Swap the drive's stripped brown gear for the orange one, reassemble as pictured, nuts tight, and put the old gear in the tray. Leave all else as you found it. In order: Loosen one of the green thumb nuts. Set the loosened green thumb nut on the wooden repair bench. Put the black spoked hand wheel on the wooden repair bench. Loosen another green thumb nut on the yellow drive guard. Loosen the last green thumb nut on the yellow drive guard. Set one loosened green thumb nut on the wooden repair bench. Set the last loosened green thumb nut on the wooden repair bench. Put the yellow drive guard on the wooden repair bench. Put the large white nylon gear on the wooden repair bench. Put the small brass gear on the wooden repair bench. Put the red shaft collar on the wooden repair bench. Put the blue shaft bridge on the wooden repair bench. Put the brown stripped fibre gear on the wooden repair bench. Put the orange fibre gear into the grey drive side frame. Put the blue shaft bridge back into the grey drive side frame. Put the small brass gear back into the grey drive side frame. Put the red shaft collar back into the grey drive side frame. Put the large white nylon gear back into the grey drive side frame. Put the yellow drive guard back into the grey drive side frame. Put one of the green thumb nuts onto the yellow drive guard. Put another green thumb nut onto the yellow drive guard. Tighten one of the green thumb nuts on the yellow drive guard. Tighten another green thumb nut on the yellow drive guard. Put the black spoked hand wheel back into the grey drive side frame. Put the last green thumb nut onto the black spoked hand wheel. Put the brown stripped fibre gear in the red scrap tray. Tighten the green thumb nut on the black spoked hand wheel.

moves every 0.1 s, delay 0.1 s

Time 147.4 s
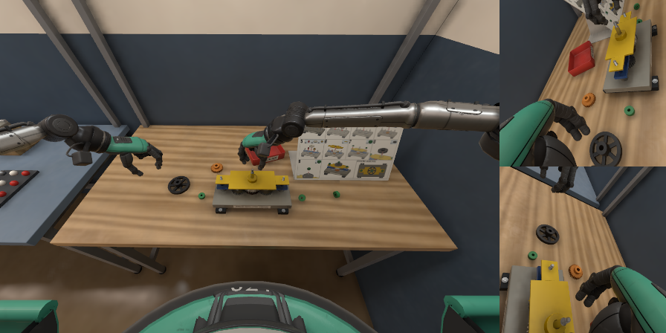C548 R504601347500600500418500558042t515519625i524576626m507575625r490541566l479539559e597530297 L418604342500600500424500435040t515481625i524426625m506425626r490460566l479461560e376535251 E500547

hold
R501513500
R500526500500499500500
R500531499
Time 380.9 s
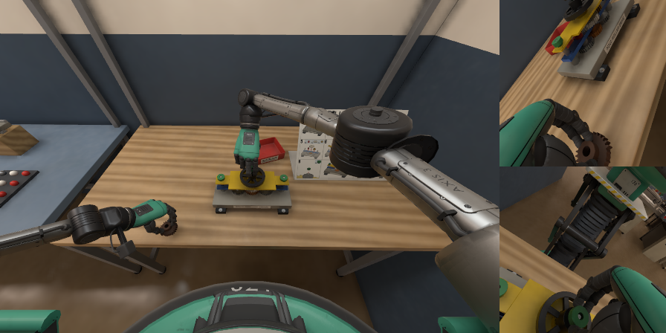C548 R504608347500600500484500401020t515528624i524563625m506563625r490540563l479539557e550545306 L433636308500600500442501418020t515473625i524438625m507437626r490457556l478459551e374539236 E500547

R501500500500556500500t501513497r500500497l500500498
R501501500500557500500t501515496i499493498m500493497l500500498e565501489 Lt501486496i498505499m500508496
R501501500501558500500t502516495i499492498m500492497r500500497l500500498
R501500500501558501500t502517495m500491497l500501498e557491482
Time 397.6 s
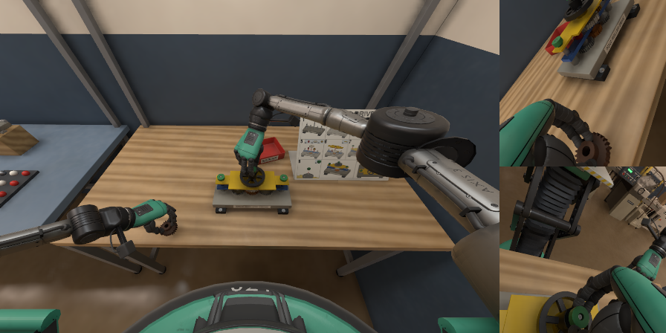C548 R504608347501600500442501418020t515528624i524563625m506564625r490540561l479540555e563546307 L433636308500600500442501418020t515472624i524438625m506437626r490457556l478459551e374539236 E500547

R500501500501558501500l500501498e562496483
R501501500500557501500r500501497l500501498
R501501501500556501500t502516496l500501498e540480485
R501501500501549500500
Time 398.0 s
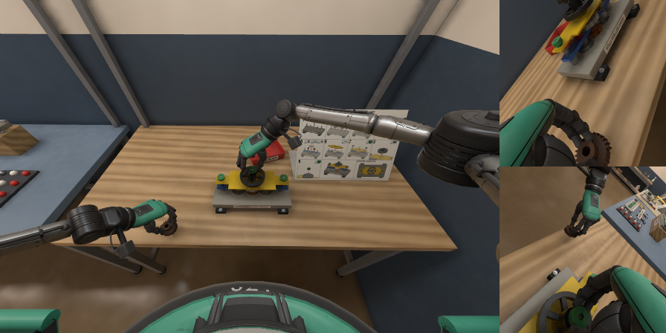C548 R504608347501600500401501487020t514528624i524563625m507564625r490541558l478541553e587544301 L433636308500600500442501418020t515472624i524438625m506437626r490457556l478459551e374539236 E500547

R502501500501540500500e516471493
R502501500500534501500r500501499l500501499
R502501500500532500500e499470500
R502501500500531500500
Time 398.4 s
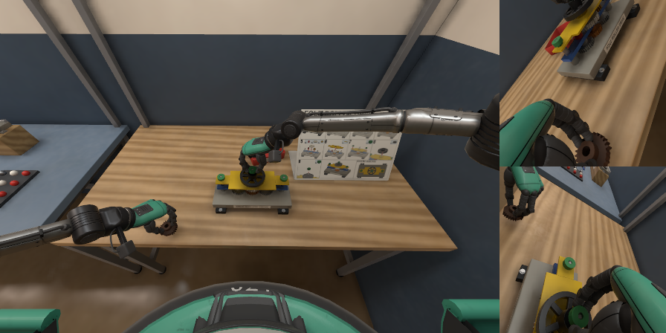C548 R504608346500600499410500543020t515529624i524563625m507564626r490541557l478542551e595533298 L433636308500600500442501418020t515472624i524438625m506437626r490457556l478459551e374539236 E500547

R502501499501531499500m499490496r499502499 Lt502486497i498507498m500506498
R501501499501531499500
R501501500500536499500e494506504
R501501500500546499500
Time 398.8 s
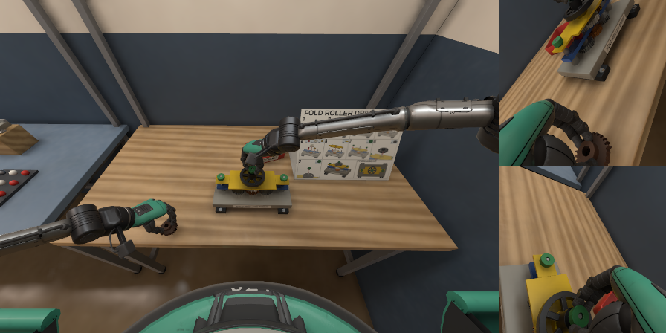C548 R504608346500600500437500578020t515529624i524563625m506564626r490543556l478542551e593527298 L433636307500600500442501418020t515472625i524437625m506437626r490457556l478459551e374539236 E500547

R501501500501554499500e472510514
R501500500501557499500
R501500500501558499500e457511516
R500500500500558499500
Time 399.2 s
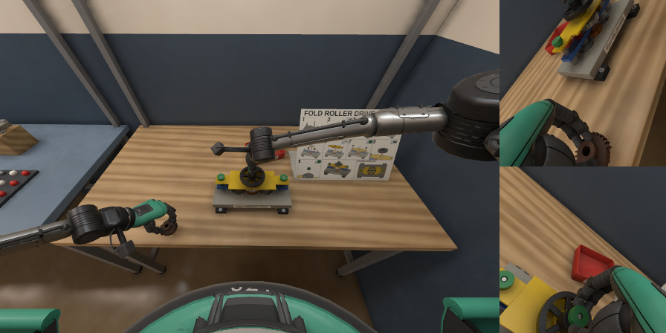C548 R504608347499600500509500600020t515529624i524563625m506564625r490543556l478542551e584531303 L433636307500600500442500418020t515472625i524437625m506437626r490457556l478459551e374539236 E500547

R500500500500558499500e451515511
R500500500500557499500
R500500499500547499500
R500500499500525499500
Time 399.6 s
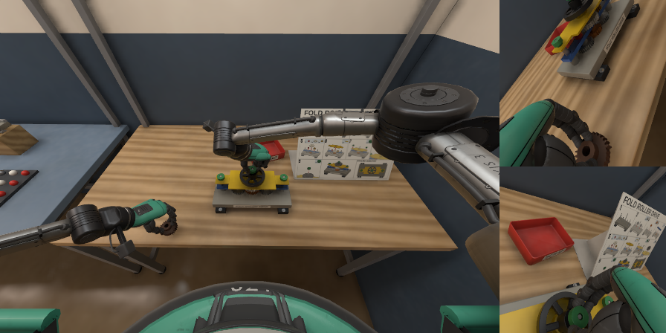C548 R504608347499600500579501561020t515528624i524563625m506563625r490543556l478542551e565538307 L433636307500600500442500418020t515472625i524437625m506437626r490457556l478459551e374539236 E500547

hold
hold
Rt500513496i499493498m500493497
R500499499500498500500t500505499i499497499m500497499
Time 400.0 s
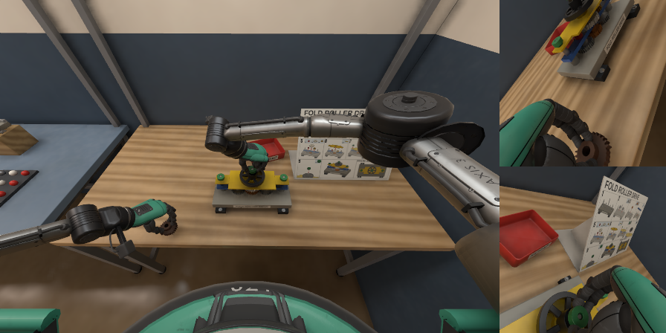C548 R504608346500600500587500550020t515528624i524563625m506563625r490543556l478542551e560540307 L433636307500600500442500418020t515472625i524437625m506437626r490457556l478459551e374539236 E500547

R500497499500495500500t500499500i500501500m500501500
R501494500500492500500t500499500i500501500m500501500 Lt500487496
R501491500500488500500t500498500i500501500m500502500
R500491500500481500500t500498500i500502500m500502500e515487499
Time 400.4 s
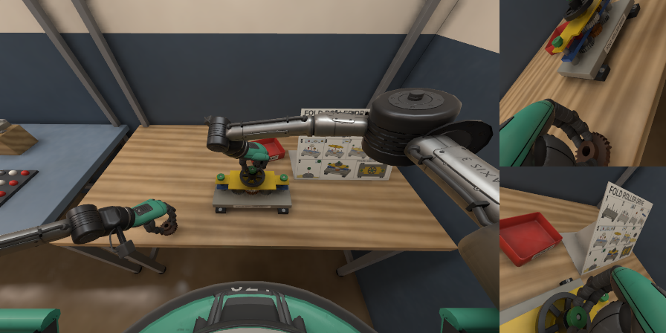C548 R505606346500600500582500557024t516526625i524565625m506565626r490543556l478542551e562539307 L433636307500600500442500418020t515472625i524437625m506437626r490457556l478459551e374539236 E500547

R500495500500467500500t500496500i500506500m500506500r500499501l500500501e526484497
R500498500500454500500t500496500i500507500m500506500r500498504l501498503e537483494
R501500500499448500500r500499503l501497504
R501500500499446501500r500498506l500499503e546488487
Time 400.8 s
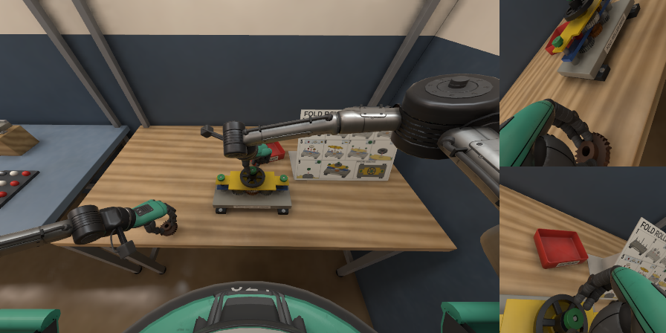C548 R504606347500600500543500590033t515523624i524571625m506571626r490542558l478541553e571534307 L433636308500600500442501418020t515472624i524437625m506437626r490457556l478459551e374539237 E500547

R501500500500446501500r500500504l500499502
R501500499500446501500r500499503l500500502e541491483
R501500499500447501500r500500502
R500500499499448501500r500500502l501500502e520485489
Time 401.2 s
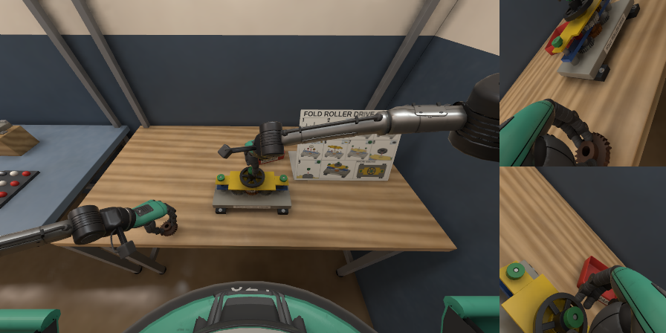C548 R504606346501600500467501594035t515522624i524572625m506572626r490541563l478540556e588530301 L432636308500600500442500418020t515472624i524437625m506437626r490457556l478459551e374538237 E500547

R501499500500455501500r500500502
R501498502500463502500r500500502l501500502
R500499502500468501500l500500502
R499499502500468501500r500500501e503518500
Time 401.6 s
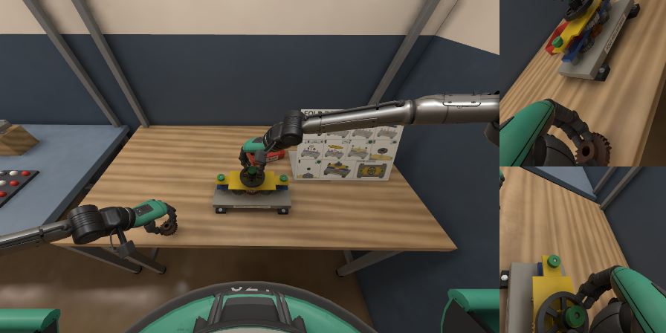C548 R505605346501600500418501558035t515522624i524572625m506572626r490541565l479540558e594525298 L433636308500600500442501418020t515472624i524437625m506437626r490457556l478459551e374539236 E500547

R499500501499466501500e504537500
R501501500499464501500e499545501
R501500500500460501500
R500499500500453501500
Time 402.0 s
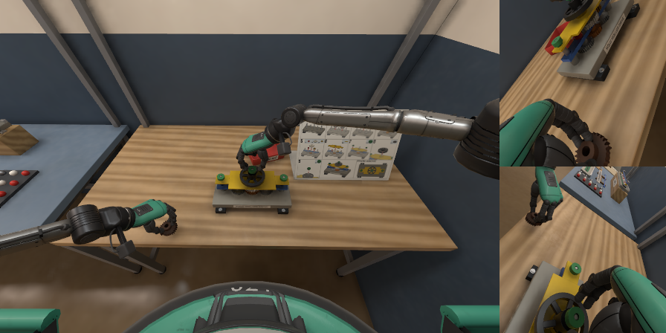C548 R505605346500600500401500512035t515522624i524572625m506572626r490541566l478540559e594537298 L433636307500600500442500418020t515472624i524437625m506437626r490457556l478459551e374539236 E500547

R499500500500448500500
R498500500500446500500
R499500500500446500500e445503517
R500500500500445500500
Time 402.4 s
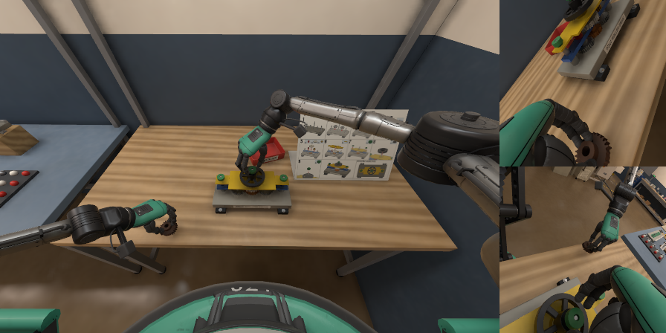C548 R504605346499600500419499442035t515522624i524572625m506572626r490541566l478540559e581546303 L433636308500600500442500418020t515472624i524437625m506437626r490457556l478459551e374539236 E500547

R500499500500445499500e436492509
R500499500501446499500
R500502501501457498500
R500509500501475498500
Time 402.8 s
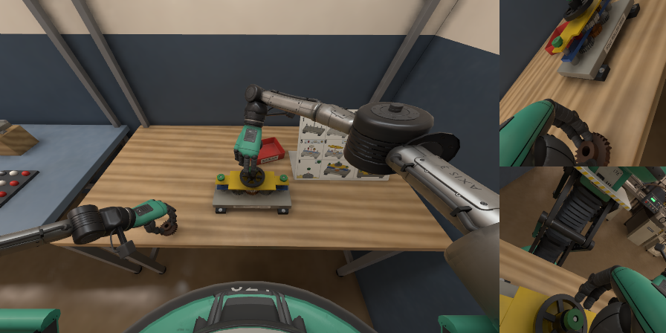C548 R504605346498600499482499402035t515522624i524572625m506572626r490541566l478540559e556544307 L433636308500600500442500418020t515472624i524437625m506437626r490457556l478459551e374539236 E500547

R501510501501490498500
hold
R502501501
hold
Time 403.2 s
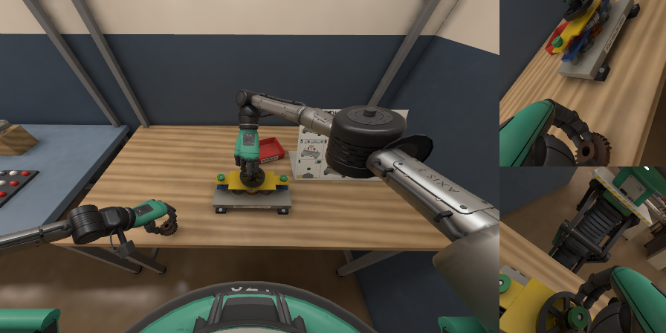C548 R504608346499600499496499400035t515522624i524572625m506572626r490541566l478540559e547545306 L433636308500600500442500418020t515472624i524437625m506437626r490457556l478459551e374539236 E500547

hold
Rt500505500i499494500m500494500
hold
Rt499505500i500494500m500494500
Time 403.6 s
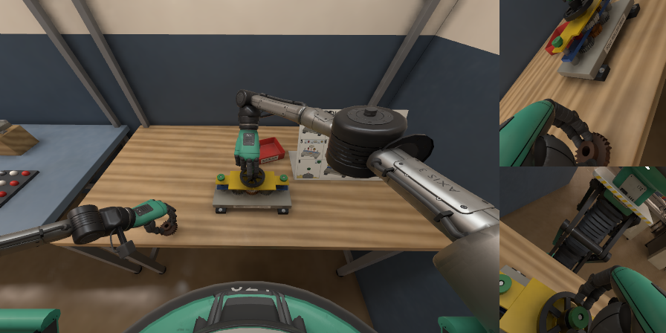C548 R505608347500600500496500400030t516524624i524569626m506569626r490541566l478540559e548545306 L433636308500600500442501418020t515472624i524437625m506437626r490457556l478459551e374539236 E500547

Rt499505500i500494500m500494500
Rt499500500i500495500m500494500
Rt500499500i500494500m500499500
Rt500505499i500498499m500497498
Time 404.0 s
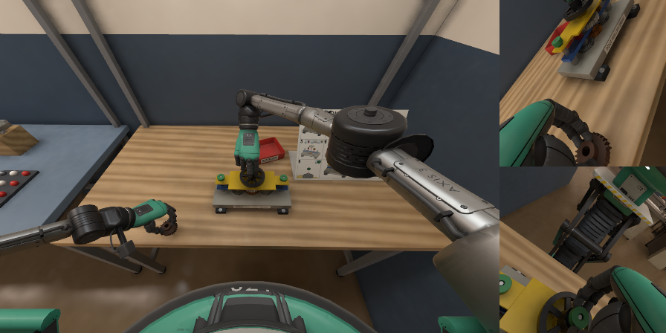C548 R504608346500600500496500400023t515526625i524563626m506564627r490541566l478540559e548545306 L433636308500600500442500418020t515472624i524437625m506437626r490457556l478459551e374539236 E500547

Rt501513497i499496498m500495497r500500498l501500499
Rt501516496i499496498m500493497r500500497l501500497
R500500500t501514496i499495498
R500500500500512500500i499494499r500500497
